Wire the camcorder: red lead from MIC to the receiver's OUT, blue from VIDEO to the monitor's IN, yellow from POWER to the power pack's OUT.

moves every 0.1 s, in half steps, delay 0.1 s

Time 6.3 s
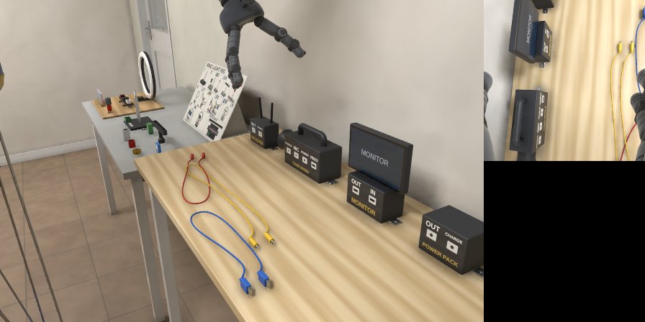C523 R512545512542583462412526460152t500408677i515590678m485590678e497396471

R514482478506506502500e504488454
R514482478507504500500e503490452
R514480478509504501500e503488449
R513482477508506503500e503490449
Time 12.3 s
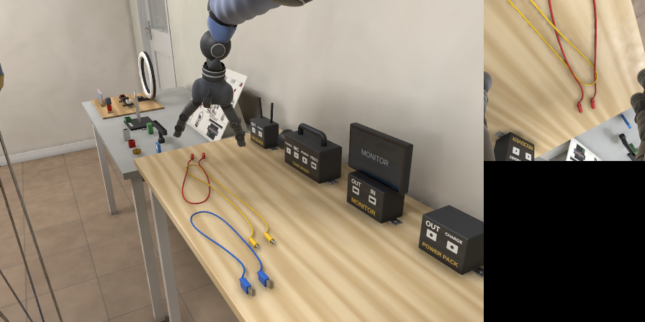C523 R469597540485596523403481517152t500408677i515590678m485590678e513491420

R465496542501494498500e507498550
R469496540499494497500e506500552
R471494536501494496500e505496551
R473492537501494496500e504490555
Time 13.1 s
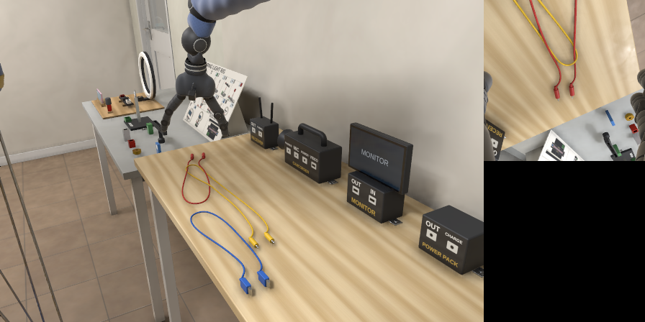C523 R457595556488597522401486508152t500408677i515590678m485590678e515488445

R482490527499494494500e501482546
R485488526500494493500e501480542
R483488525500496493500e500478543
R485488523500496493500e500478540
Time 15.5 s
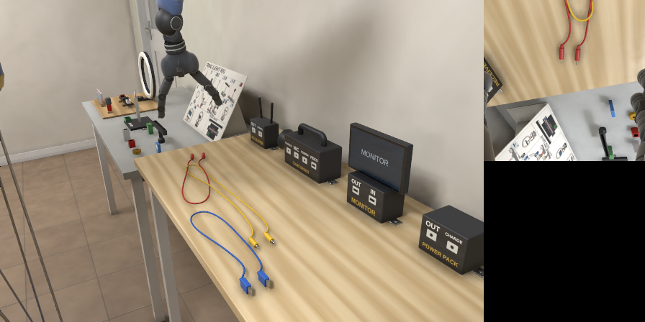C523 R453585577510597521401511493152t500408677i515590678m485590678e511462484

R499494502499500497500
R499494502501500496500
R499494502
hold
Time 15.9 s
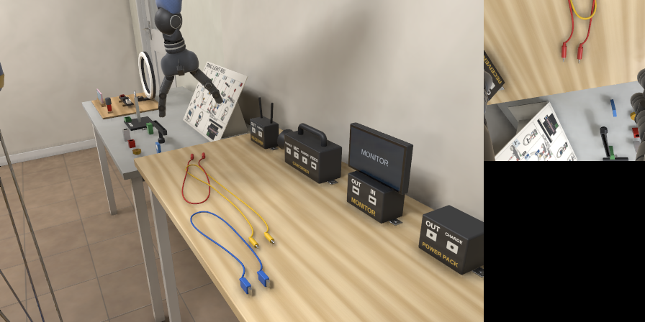C523 R454584578512597521401514492152t500408677i515590678m485590678e511461486

hold
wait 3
R494494501
R493494500
hold
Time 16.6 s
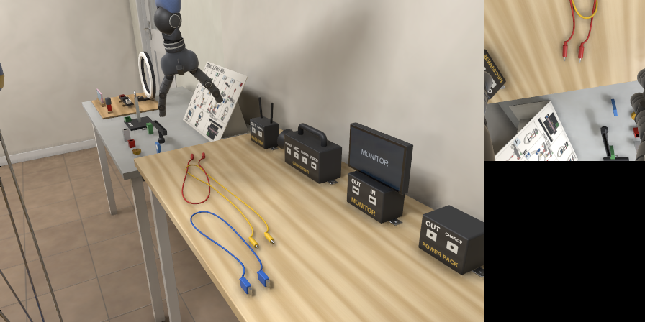C523 R453584578512597521401514493152t500408677i515590678m485590678e510461486

hold
R501524503507500497500t500501500i500499500m500499500
R506554506513500494500t500510500i500490500m500490500e502538489
R509582508515500491500t500512500i500488500m500488500e502556489
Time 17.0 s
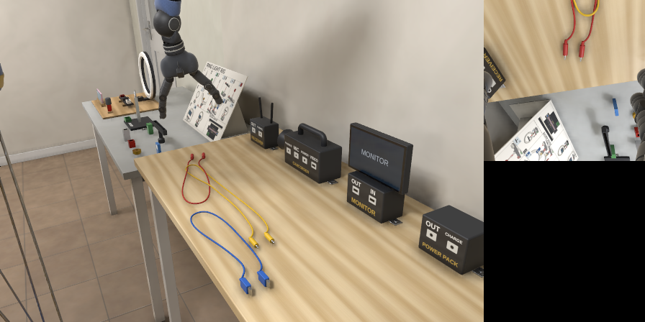C523 R454589579514596525401516493152t500411677i515587679m485587679e511464486

R509594511515500491500t500511499i500489499m500489499e499568490
R508586513507502497500t500508499i500490499m500490499e496558499
R506580509495502504500t500507500i500489500m500489500e494550508
R508566510486500510500t500506500i500488500m500488500e490534519
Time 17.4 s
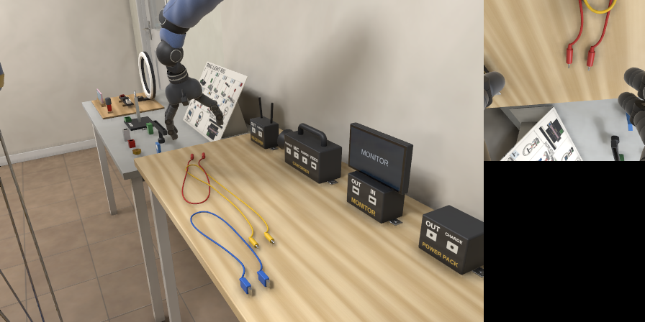C523 R456608582516595528402518495124t500425677i515572678m485572678e509476488

R508562510480500513500t500506500i500488500m500488500e485524533
R508560513473498516500t500507500i500488500m500488500e478526548
R508560513470498516500t500508500i500488500m500488500e471530558
R505548511474498514500t500508500i500488500m500488500
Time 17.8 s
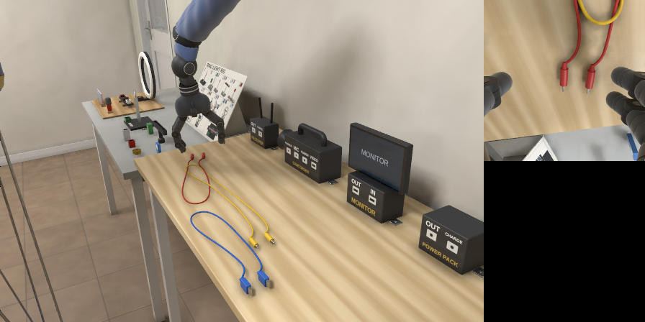C523 R459622585505599510401506492101t500433677i515557678m485557678e505481498

R503532507479498510500t500509500i500488497m500488497
R501514503t500509500i500488492m500488492
R497502501496500502500t500510500i500487486m500487486
Rt500510500i500488485m500488485
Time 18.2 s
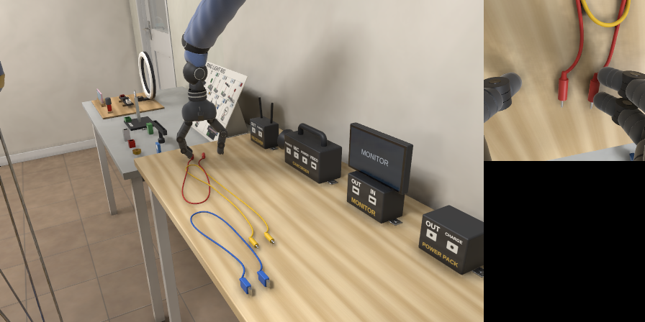C523 R459627585500600500400500491074t500444677i515540670m485540670e502484503

R498496499t500510497i500489490m500489490
Rt500512490i500490496m500490496
Rt500512485i500494499m500494499
R498498499t500512486i500495500m500495500
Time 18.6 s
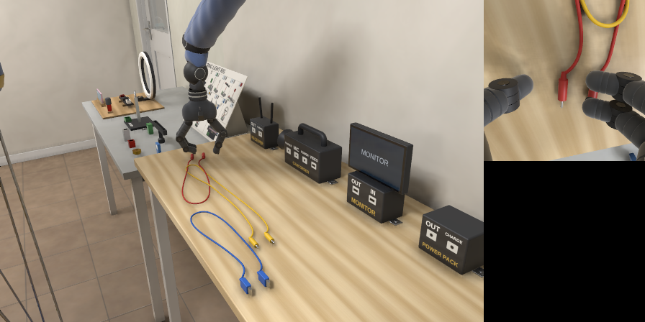C523 R459627586499600500400499491046t500459668i515528660m485528660e501484504

R500498500t500510491i500495500m500495500
Rt500508496
Rt500506499
Rt500505500
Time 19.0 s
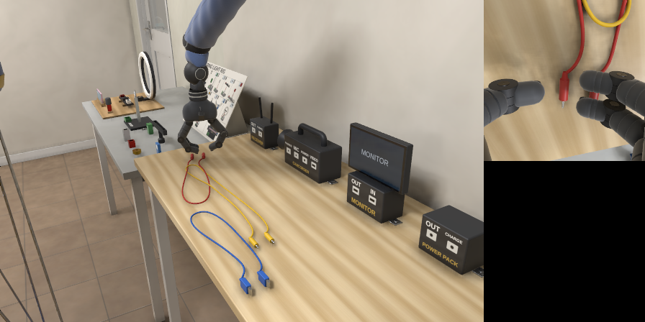C523 R460627586499600500400499491030t500470658i515523660m485523660e502484503

hold
R499508497501500498500t500505499i500497499m500497499
R504526498t500501499i500499499m500499499
R511530498t500504498i500496498m500496498
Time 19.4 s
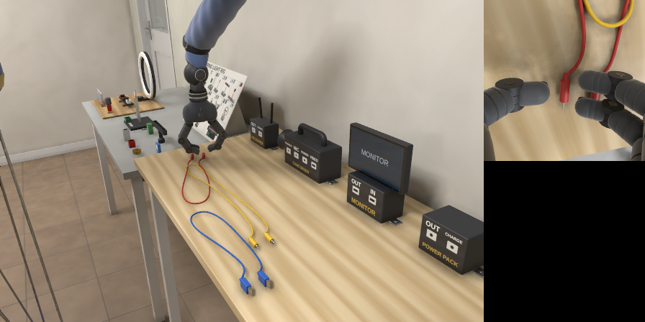C523 R460630585500600500400500491024t500475658i515521660m485521660e501486504

R519518500t500501500i500501500m500501500
R523506501t500501501
R521502502
R513504502
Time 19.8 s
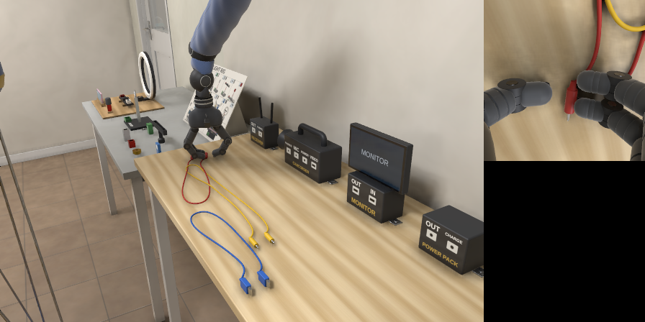C523 R465634586500600500400500491023t500476658i515522659m485522659e501487503

R503508499i500501501
R496508499
R497506498
Ri500502503
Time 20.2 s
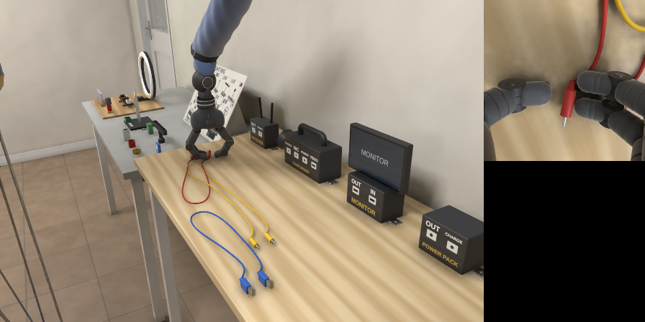C523 R465634586500600500400500490023t500476658i515521658m485522660e501488503

Rt500505500i500498502m500496500
hold
Ri500502502m500496500
Rt500503500m500496500
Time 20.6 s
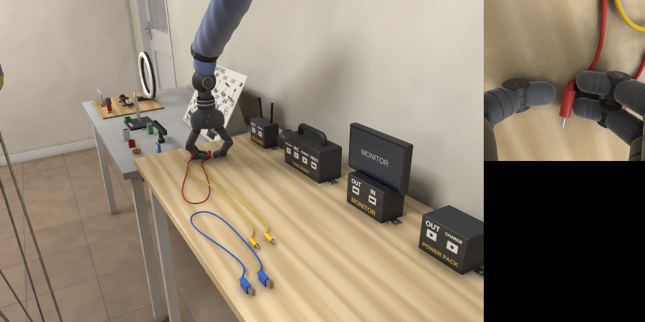C523 R465634586500600500400500491016t500481658i515521658m485519660e501488503

Rt500503500m500496500
R498504499t500503500m500499500
Rt500503500i500502502m500501500
Rt500503500
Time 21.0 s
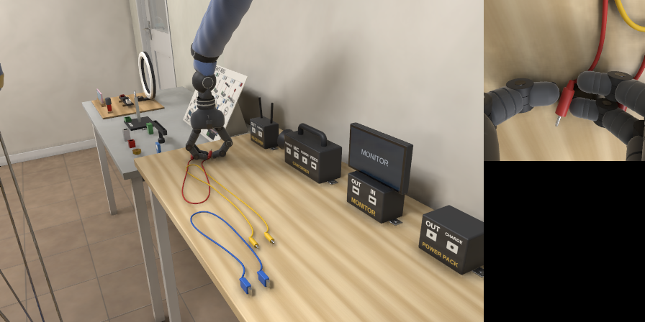C523 R465635586500600500400500491012t500484658i515521658m485517660e501488503

Rt500503500
Rt500503500i500503502
Rt500503500
hold
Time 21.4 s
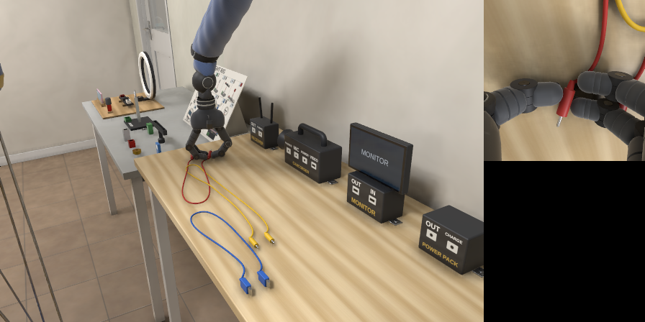C523 R465635586500600500400500491010t500488658i515522657m485518660e501488503

Rt500502501i500503503
Rt500501498i500499502m500497499
Rt500510493i500492498m500489495
Rt500517487i500485495m500483491
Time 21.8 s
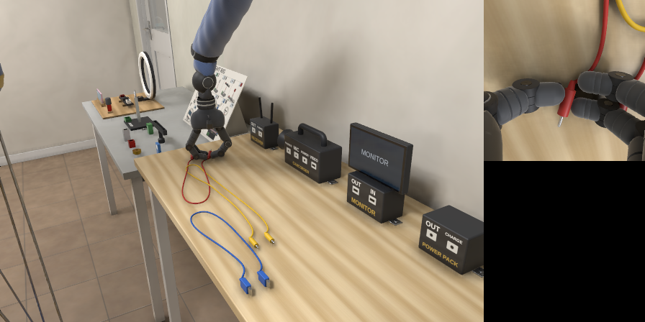C523 R465635586500600500400500490006t500490657i515521657m485516659e501488503

R498498499t500518487i500484494m500482490
R498490499
R498478499t500517488i500486494
R497466498t500518488i500486494m500482491e503478502
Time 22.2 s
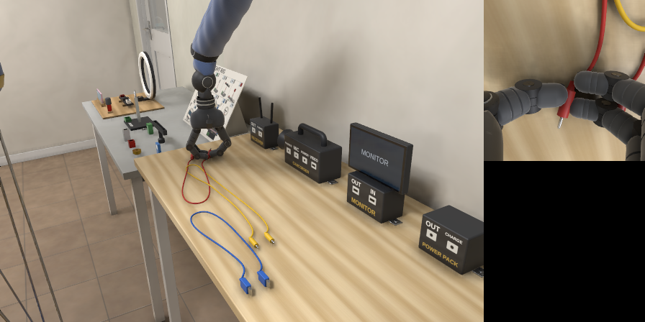C523 R465633586500600500400500491003t500491656i515518657m485515659e502487502

R497460498e504476501
R497460501
R497466501
R497472501
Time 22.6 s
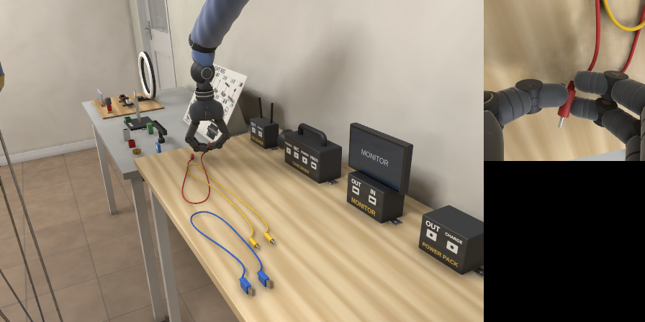C523 R465625586500600501400500491003t500492657i515518658m485516660e503482501

R498482499
R498490499498500499500
hold
R496498499
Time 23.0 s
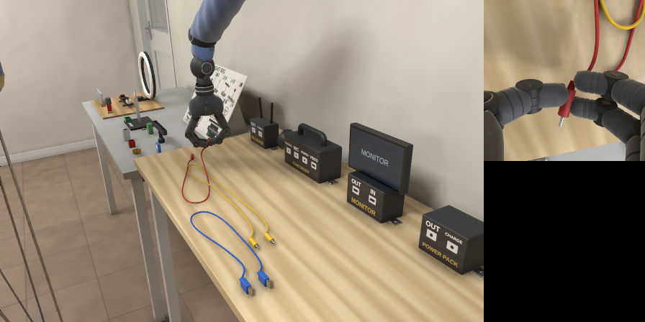C523 R465623586501600500400501491003t500492657i515518658m485516660e503481501

hold
hold
hold
R497496498
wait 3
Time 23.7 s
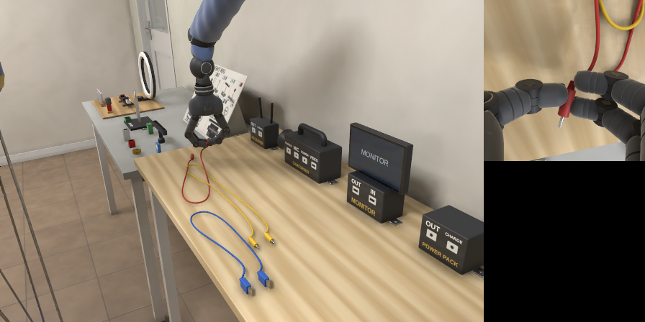C523 R465623586501600500400501491003t500492657i515518658m485516660e503481501

R517490482515514495500
R537484462529526493500
R555478443538534489500
R556474441542536484500e541500357
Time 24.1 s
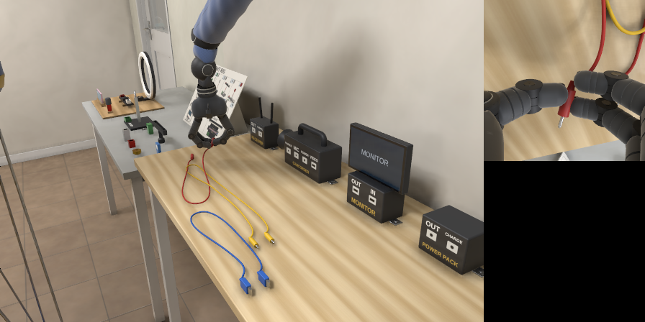C523 R472621580507598516400506507003t500492657i515518658m485516660e510481482

R560474439540540479500
R561476440535542480500
R569484428522548485500
R573490421507552493500e509502432
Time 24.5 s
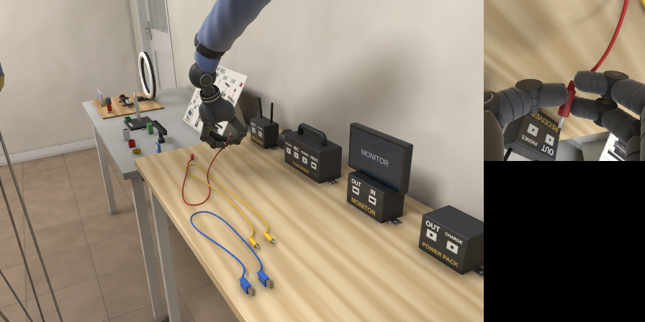C523 R487617566527591532409513540003t500492657i515518658m485516660e515482458

R566496426492550509500e503492466
R557502432480544523500e503484485
R550504439475540531500
R546508442473536537500
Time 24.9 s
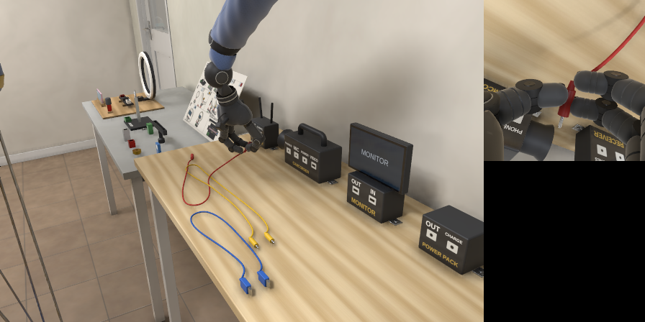C523 R500618551522596514425508566003t500492657i515518658m485516660e516479452

R546510444472534542500
R552512450475532541500
R557516475485524531500
R558518500491512518500
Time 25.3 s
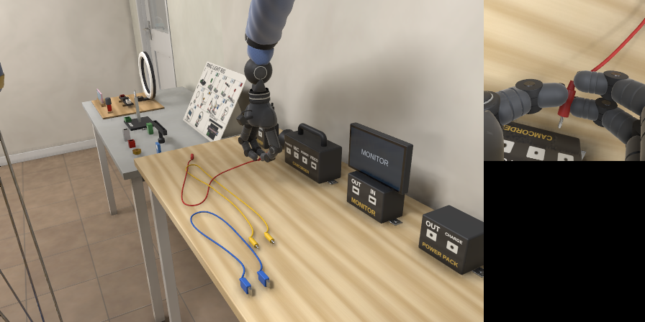C523 R510621541496600497440500580003t500492657i515518658m485516660e516480450

R548516510494504508500
R533510512499502502500e497506527
R516502508
hold
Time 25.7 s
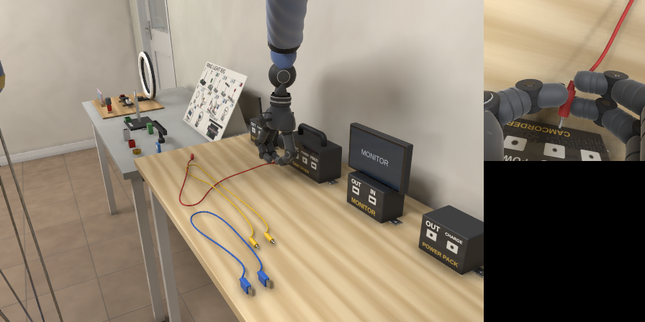C523 R518625544492600495442499581003t500492657i515518658m485516660e516481455

hold
hold
R509496504496498502500
R519496510494498506500
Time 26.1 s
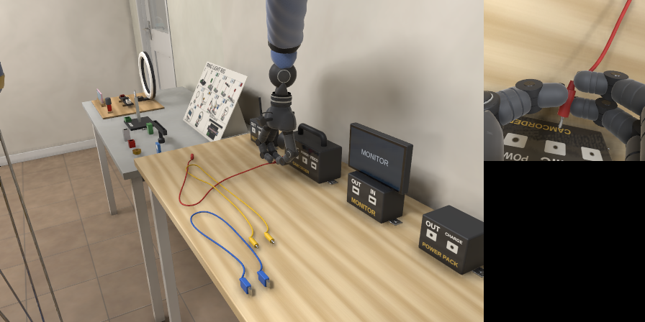C523 R519624544492599494441500581003t500492657i515518658m485516660e516481457

R523496513493498507500
R521494512493498507500
R516492508494498506500
R511494505
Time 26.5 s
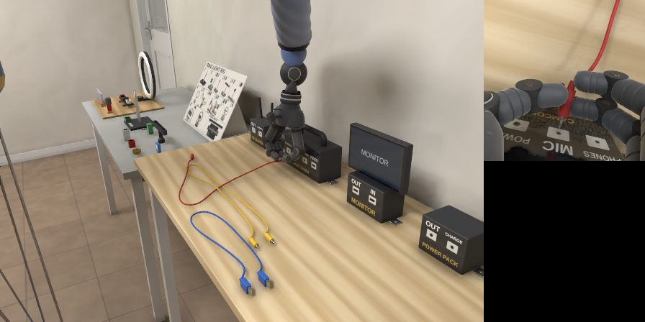C523 R524624546486598489440501580003t500492657i515518658m485516660e514482464

R508496503
R508496503
R503496502500500500500
hold
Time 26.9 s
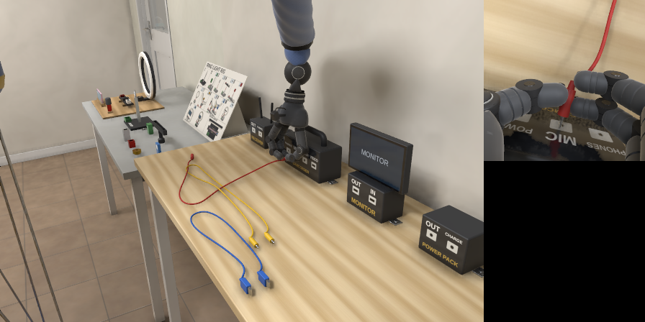C523 R526624547486598489440501580003t500492657i515518659m485516660e514482466

hold
R496496499
R492496497
R489496495
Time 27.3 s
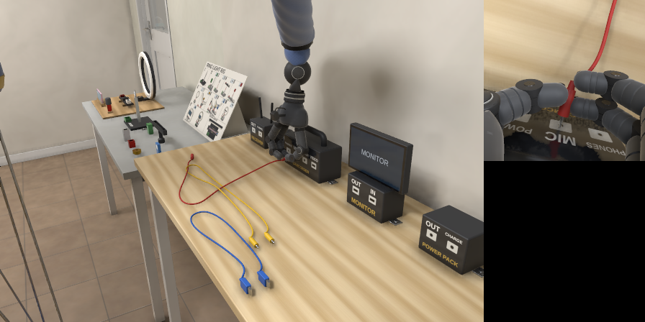C523 R525624547486598489440501580003t500492657i515518658m485516660e514482466

R487496494
Rt500518486m500481489
hold
R496496499
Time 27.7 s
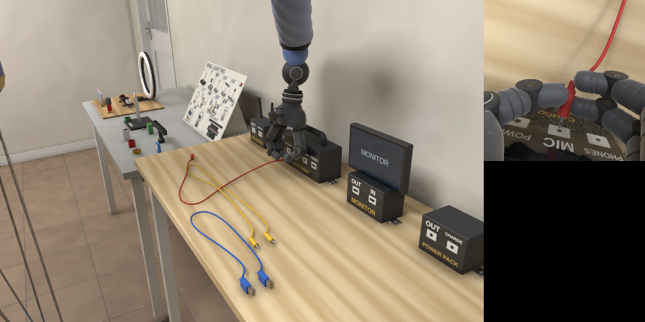C523 R524624546486598489440501580003t500492657i515518658m485516660e514482465

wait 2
R502498501
R507498504503500499500
R508498506
R508498503
